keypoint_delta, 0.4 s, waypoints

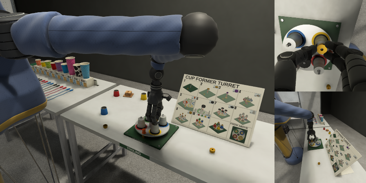R 92 584 940, 0 100 -3, -54 -2 -84, 17, tips 0 -19 176, 15 21 179, -15 20 178. Base. Camera 710, -1 40 91, 100 2 0

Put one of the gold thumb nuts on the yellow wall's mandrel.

R501500500498500479501501519t500511496i500489496m500491497 B500500500
